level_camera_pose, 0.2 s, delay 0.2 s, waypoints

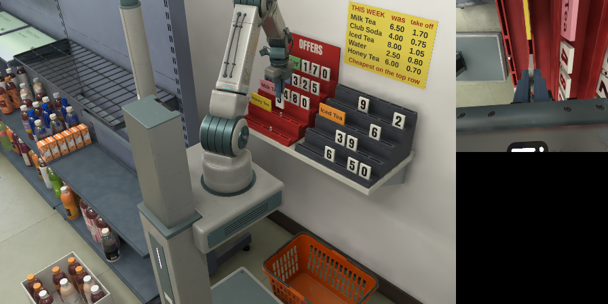R 135 858 1542, 0 100 -1, 74 0 67, 5. Base. Camera 1016, -4 58 81, 100 7 0
R534714636500600499574500567005 B500500500

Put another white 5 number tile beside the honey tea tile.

R531719639500600500574500567000 B500500501
